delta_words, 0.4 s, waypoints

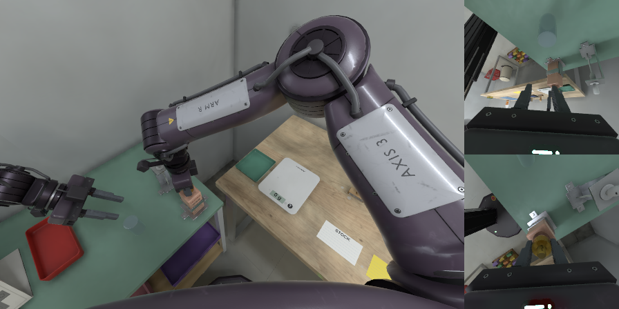R -145 522 293, 0 100 0, -30 0 96, 36. L -322 480 204, 71 70 8, -11 0 99, 40. Base. Camera 647, 0 77 64, 100 0 0

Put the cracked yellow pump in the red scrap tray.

R right 2 up 3 away 2 ccw 53 close 36 L right 1 B500500500
